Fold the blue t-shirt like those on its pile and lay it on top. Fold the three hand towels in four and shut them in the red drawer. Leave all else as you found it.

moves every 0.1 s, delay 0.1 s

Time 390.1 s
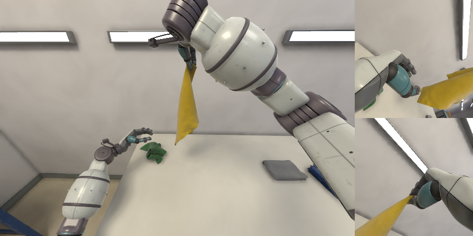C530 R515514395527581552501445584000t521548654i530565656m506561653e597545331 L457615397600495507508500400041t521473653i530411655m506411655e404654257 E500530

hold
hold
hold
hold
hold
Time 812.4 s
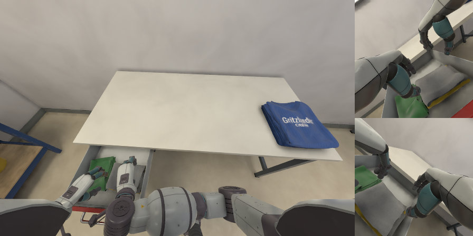C555 R444665283494596526481473594062t521516653i530599655m506599654e562657251 L404669270508595531475532409042t522474653i530411655m506411655e329533214 E500555

R523484532505499501500e526492520 L495496480509496497500t500498500i500503500m500504500
R524484531505499501500e527490519 L496498481509496497500i500503499m500502499
R525486530503498500500e530489518 L498500480508497498500t501489498i500508498m500504499
R526488529501497500500e532487517 L499501480506498499500t500498500i500501500m500501500
R529489528501497500500e536485516 L500502480505498500500t500497499i500501500m500501500
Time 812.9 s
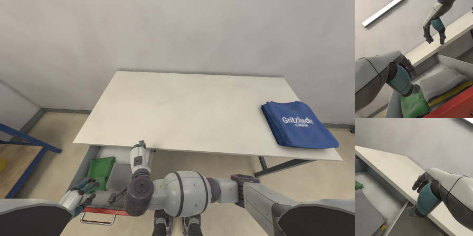C555 R456656300492594533478466591062t521516653i530599655m506599654e576651262 L401666260510588547483548414029t522467653i530419654m506417654e328537215 E500555

R531489527501497501500e539483514 L500502479505498500500t499503501i500496501m500499500
R533490527501497501500e541481512 L500502478505498500500m500499500
R534491526501497500500e542480510 L500502478504497499500
R534491526501497500500e543477509 L500502479504498499500t500501500
R535492526e544475507 L500502479504498500500
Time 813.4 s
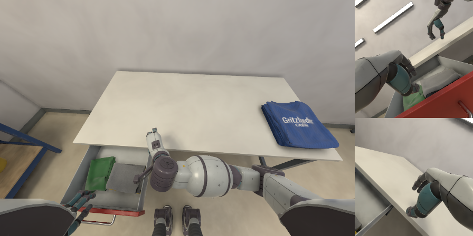C555 R473650315490593534473464589062t521516653i530599655m506599654e597642269 L401666249509583555487556418029t521467653i530417655m506417654e328546219 E500555

R536491526501498501500e544472505 L501502480505498500500
R537493525501497500500 L501503480505498500500e503525502
R536492526501497500500 L501503481505498499500e503523498
R536492526500497501500 L500503479505497499500
R535493526500497501500 L501503480504497500500
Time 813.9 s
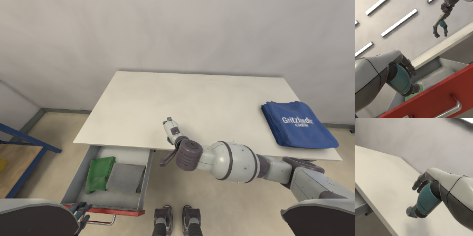C555 R492646329488593535469463587062t521516653i530599655m506599654e621627272 L401667239508578562490563423030t521467653i530417655m506417654e329557221 E500555

R534491527501497500500 L501503485504498500500
R534492528501496500500e535463498 L500505487503498500500
R533492528500495500500 L501508487502498500500e504517494
R533492528500495501500 L501512487502499500500
R533492528500495501500 L501516487501499500500
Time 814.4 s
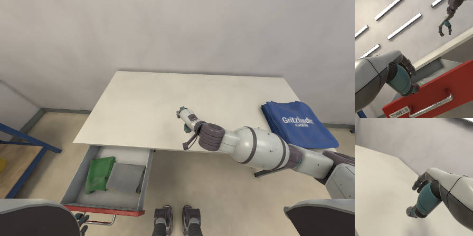C555 R511642344485593535462462585062t521516653i530599655m506599654e641608271 L401669230506573568494568427030t521467653i530417655m506417654e331568219 E500555

R533493528500495500500 L501519488501499500500
R532492530500495500500 L500522489501499500500
R532493529499495501500 L501524491501499500500e508523490
R531493528500495501500 L501524491501498500500
R526494523500496500500 L501520492
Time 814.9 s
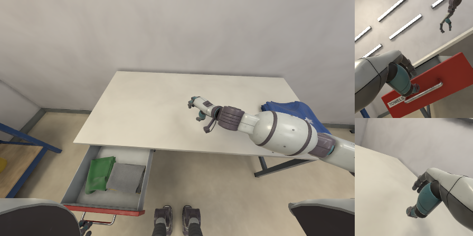C555 R528638359482593533455462581062t521516653i530599655m506599654e653590268 L402680224506571570495570429030t521467653i530417655m506417654e335581216 E500555

R518495517500497500500 L501515495
R509498509 L500508498500500501500e503506495
R503500503 Le500500496
hold
hold
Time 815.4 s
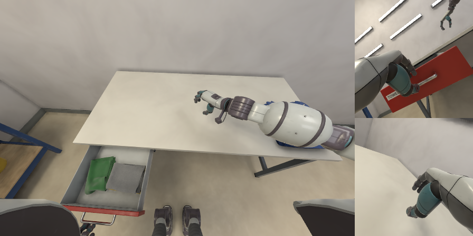C555 R536636367480593532451462579062t521516653i530599655m506599654e657582267 L402686222504570571496571430030t521467653i530417655m506417654e338587213 E500555

L500503503
L501508506
L501512510
L501515513
L501516515
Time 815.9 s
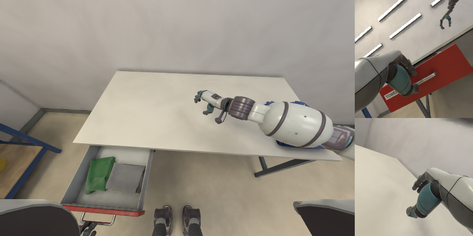C555 R536635367480593532451462579062t521516653i530599655m506599654e657582267 L402689224504570571495571430030t521467653i530417655m506417654e338588214 E500555

L501515514
L500512512
L500509509
hold
L501501502
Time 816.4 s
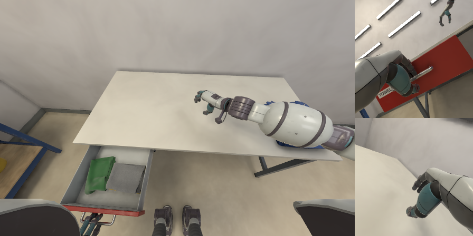C555 R536635367480593532451462579062t521516653i530599655m506599654e657582267 L402696231504570571496571430029t521467653i530417655m506418654e340591215 E500555

hold
Lm500498501
Lt500499500i500502500m500500501
Lt500495500i500505500m500504501
hold
Lt500496500i500505500m500505500
Lt500496500i500505500m500506500
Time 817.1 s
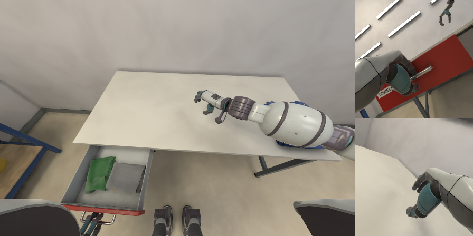C555 R536635367480593532451462579062t521516653i530599655m506599654e657582267 L402697231504570571496571430022t521464653i530421655m506421655e340592215 E500555

Li500505500m500506500
Lt500496500i500505500m500506500
Lt500496500i500505500m500506500
Lt500496500i500505500m500506500
Lt500496500i500506500m500506500
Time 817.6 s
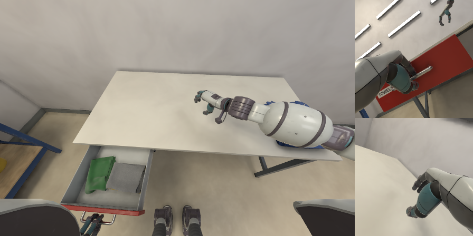C555 R536635367480593532451462579062t521516653i530599655m506599654e657582267 L402697231504570571496571430009t522458653i530428655m506430655e340592215 E500555

Lt500496500i500506500
Lt500496500
Lt500496500i500502499
Lt499496500i500501499
Lt500495498i500506498m500503498
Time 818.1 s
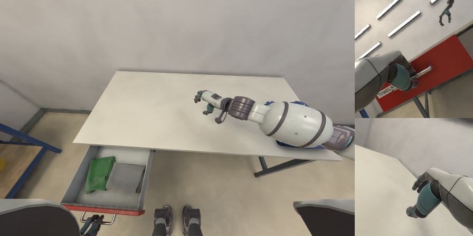C555 R536636367480593532451462579062t521516653i530599655m506599654e657582267 L402697231504571571496571430000t522452653i530434655m506436655e340591215 E500555

Lt502483493i499515495m501507496
L500500500t504471486i499523490m501511494
L500500500t504467484i499525488m501510495
L500499504t504468485m500508496
L500499509t505469486
L501499517
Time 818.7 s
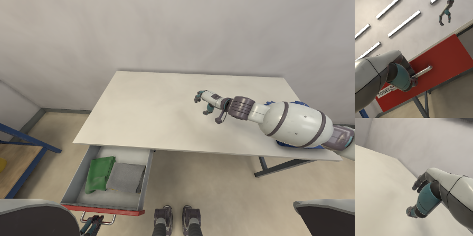C555 R536635367480593532451462579062t521516653i530599655m506599654e657582267 L403697232504571571496571430000t521449652i528437654m506442652e340592215 E500555

L501498523t505468485i500523489m501507496
L501498526
L501498527
L501498526
R500500500 L502498525m502505497e498495510
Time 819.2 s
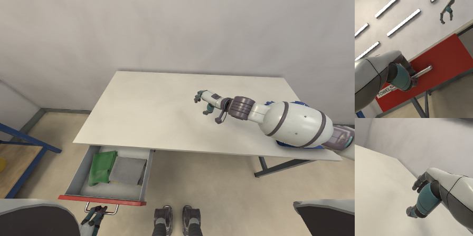C555 R536635367480593532451462579062t521516653i530599655m506599654e657582267 L403697243504570571496571430000t521450652i530438654m505443651e339589218 E500555

L502498525
L502498525
L502498525m501506497
L501498525500500500500
L501498525
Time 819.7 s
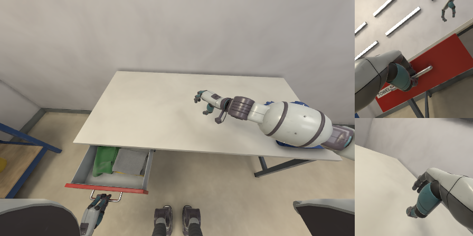C555 R536636367480593532451462579062t521516653i530599655m506599654e657583267 L404697256504570571496571430000t522450652i530438654m507443652e338588222 E500555

L502498524
L502498525
L501498525
L501498525
L502498524
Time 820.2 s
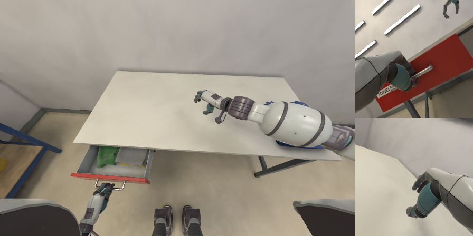C555 R536636367480593532451462579062t521516653i530599655m506599654e657583267 L405697269504570571496571430000t522450652i530438654m507443652e337586225 E500555

L501498524
L501498524e499497509
L502498525
L501498525i498522490
L501498524
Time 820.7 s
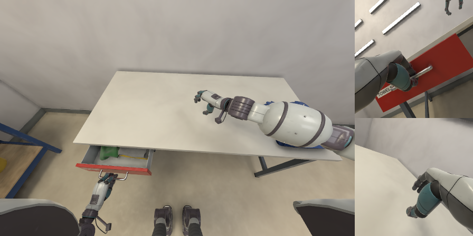C555 R536636367480593532451462579062t521516653i530599655m506599654e657583267 L406697282504570571496571430000t522450652i530438654m507443652e337586229 E500555

L501497524
L501498524
L501498524
L501498524
L501498525
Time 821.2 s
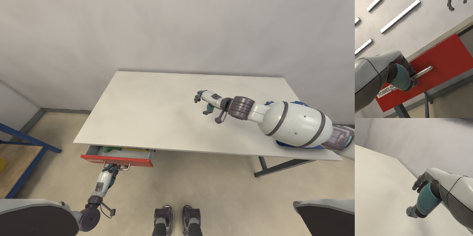C555 R536636367480593532451462579062t521516653i530599655m506599654e657583267 L407697295504570571496571430000t522450652i531438655m507443652e338586232 E500555

L501498525
L501498523e500499509
L501498519
L501498514
L500498507
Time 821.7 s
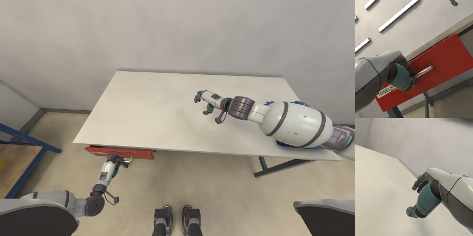C555 R536636367480593532451462579062t521516653i530599655m506599654e657582267 L407697307504570571496571430000t522450652i531438655m507443652e338587235 E500555

L500498502
hold
hold
L500498502
L500498504
L500498506i498522489
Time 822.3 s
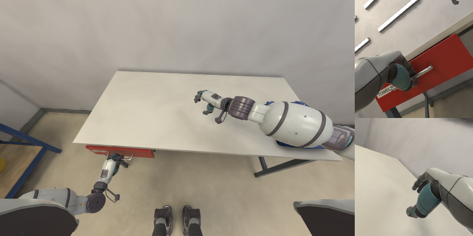C555 R536635367480593532451462579062t521516653i530599655m506599654e657582267 L408697309504570571496571430000t522450652i531438655m507443652e338587236 E500555

L500498508
L500498509t504467485
L500497509
L500497507
L499498506
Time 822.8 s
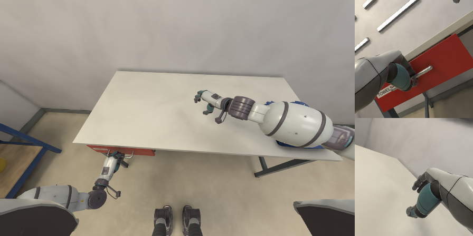C555 R536635367480593532451462579062t521516653i530599655m506599654e657582267 L408697313504570571496571430000t522450652i529438654m507443652e339587237 E500555

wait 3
L499498499
L499498500
L499497501
L499497502
hold
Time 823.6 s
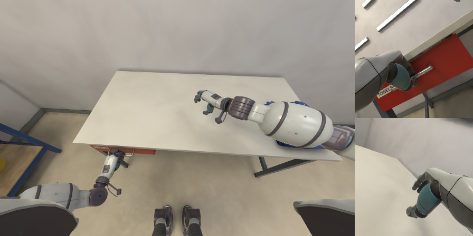C555 R536635367480593532451462579062t521516653i530599655m506599654e657582267 L408697315504570571496571430000t522450652i529438654m507444652e339588237 E500555

hold
L499498501t502483493i500511495m500503498
L499498500t500499500i500501500m500500501
Lt500501500i500499500m500499500
L499498499
L499499498t500499499i500499499m500498499
L500500497t499499499m500498500
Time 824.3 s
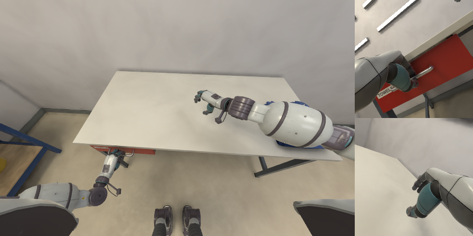C555 R536635367480593532451462579062t521516653i530599655m506599654e657582267 L408696316504570571496571430000t522454653i529436654m507442652e339587237 E500555

L500500497t499503499i500495500m500494500
L500500497t499508500i500490501m500487501
L500500497t499513500i500487501m499478502
Lt500512501i501486501m499477502
L500500499i501491500m499488501
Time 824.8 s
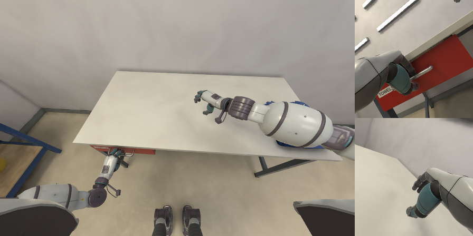C555 R536636367480593532451462579062t521516653i530599655m506599654e657582267 L408696314504570571496571430019t521464653i529425655m507423654e338587237 E500555

Lt500502501m499498501
Lt500499500
hold
L500498499
L500491492
L499484484
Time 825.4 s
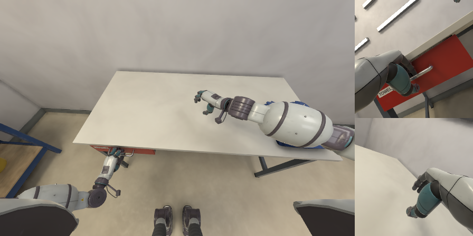C555 R536635367480593532451462579062t521516653i530599655m506599654e657582267 L408696314504570571496571430029t521467653i530418655m506417655e338587237 E500555

L498481480
L499481481
L499488488
hold
hold
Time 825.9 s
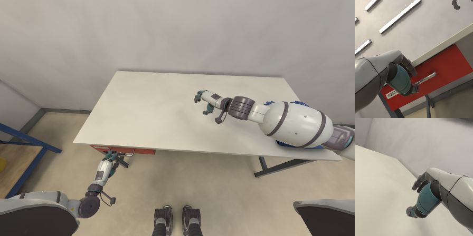C555 R536635367480593532451462579062t521516653i530599655m506599654e657582267 L407688305504571571496571429029t521467653i530418655m506417655e335579233 E500555

hold
L500493494t500501500i500498500m500498500
L499485487t500505500i500495500m500495500
L497477482499500500500t500508500i500491500m500492500
L497471481t500510500i500490500m500490500
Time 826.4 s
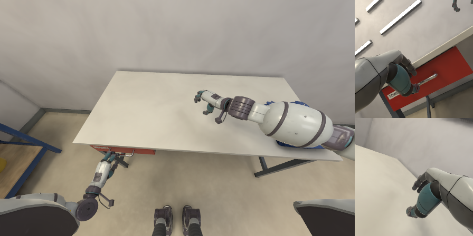C555 R536635367480593532451462579062t521516653i530599655m506599654e657582267 L407685302504571571496571430032t521468653i530416655m506415655e334577231 E500555

L497467486499500500500t500511500i500489500m500489500
L497466493498501500500t500511500i500489500m500489500
L497464500497502500500t500512500i500489500m500489500
L498462504496502500500
L498461507495503500500
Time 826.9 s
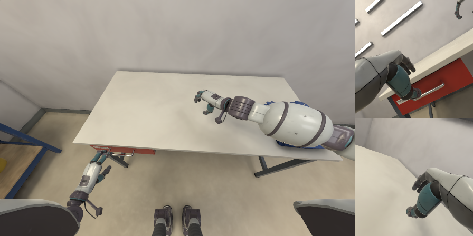C555 R536635367480593532451462579062t521516653i530599655m506599654e657582267 L405667297504573568495568427066t521485653i530399655m505399655e329559226 E500555

L497461510495503500500
L497464512495503500500
L498467514494503500500e501459485
L498470519494502501500
L498471523495502501500
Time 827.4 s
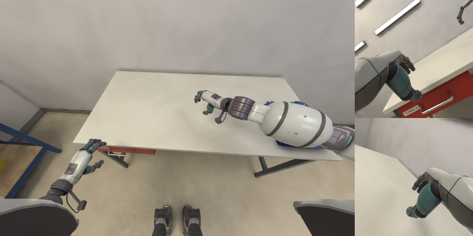C555 R536636367480593532451462579062t521516653i530599655m506599654e657582267 L404648302507580559491560420074t521489653i530395655m505395655e328534220 E500555

L498474528495502500500
L498476531495502500500
L499482527496502500500
L500487521498501500500
L500493511499500500500
